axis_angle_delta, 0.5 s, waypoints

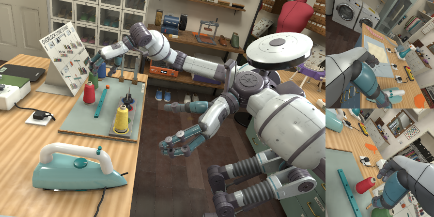R 885 -93 1047, 33 -10 -94, 79 57 21, 60, tips 22 18 153, 34 98 154, 10 99 155. L 603 434 1163, 89 -13 -43, -4 -97 23, 119, tips 21 14 152, 30 -130 154, 6 -130 154. Base. Camera 684 951 1523, -9 -85 -51, -98 0 18

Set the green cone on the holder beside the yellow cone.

right position: 6.6 -11.2 -0.8; rotation: 0.05 -0.09 -0.99 3.5; gripper: 6.0; thumb: 0.0 -0.1 0.0; index: 0.0 0.0 0.0; middle: 0.0 0.0 0.0
left position: 0.0 0.0 0.0; rotation: 0.40 0.29 0.87 0.1
base: 0.0 0.0 0.0
